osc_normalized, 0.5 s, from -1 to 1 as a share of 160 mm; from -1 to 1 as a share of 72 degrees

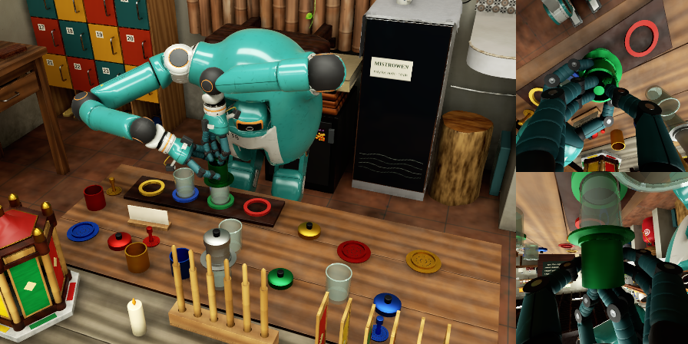R 370 -10 886, -22 82 -54, -97 -26 0, 48, tips 0 -32 145, 12 33 146, -12 32 146. L 371 -4 925, 0 -1 -100, 56 83 0, 10, tips 0 12 146, 12 -13 147, -12 -17 147. Base. Camera 1580 525 1723, -80 -27 -54, -31 95 -2

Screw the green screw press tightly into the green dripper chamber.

[0.000, 0.000, 0.000, 0.000, 0.000, 0.000, 0.47, 0.000, 0.000, 0.000, 0.000, 0.000, 0.000, 0.000, 0.000, 0.000, 0.001, -0.006, -0.012, 0.001, 0.000, -0.170, 1.00, 0.000, -0.161, -0.102, 0.000, 0.149, -0.075, 0.000, 0.142, -0.063, 0.000, 0.000, 0.000]
